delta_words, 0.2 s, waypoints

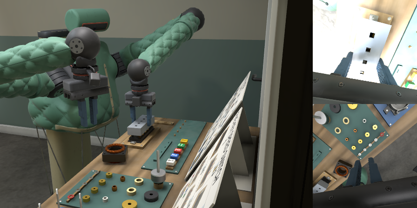R -189 293 828, 0 100 0, -76 0 -66, 18. L -65 430 1193, 2 100 -1, 95 -2 -32, 54. Camera 491, 0 29 96, 100 1 0

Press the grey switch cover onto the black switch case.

R right 0 L left 1 down 8 tipaway 0 close 13
